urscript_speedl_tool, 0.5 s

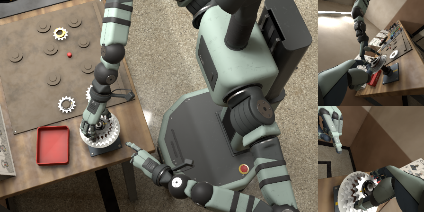R -163 1469 517, 12 99 -9, -61 0 -80, 75, tips 12 -3 105, 18 85 106, 3 84 105, -10 84 102. L -45 1473 413, -38 88 29, 70 48 -53, 0, tips 27 -65 79, 24 -92 102, 4 -34 54, -8 -32 49. Base. Camera 2453, 1 93 37, 100 -1 0

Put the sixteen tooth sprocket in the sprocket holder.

speedl(in_tool([0.000, 0.000, 0.000, 0.00, 0.00, 0.00]), a=5) # right
rq_move(0) # right
set_thumb([0.000, 0.000, 0.000]) # right
set_index([-0.001, -0.004, 0.001]) # right
set_middle([0.000, 0.000, 0.000]) # right
set_ring([0.000, 0.000, 0.000]) # right
speedl(in_tool([0.000, 0.000, 0.000, 0.00, 0.00, 0.00]), a=5) # left
rq_move(255) # left
set_thumb([0.000, 0.000, 0.000]) # left
set_index([0.000, 0.000, 0.000]) # left
set_middle([0.000, 0.000, 0.000]) # left
set_ring([0.000, 0.000, 0.000]) # left
set_base([0.000, 0.000, 0.000])
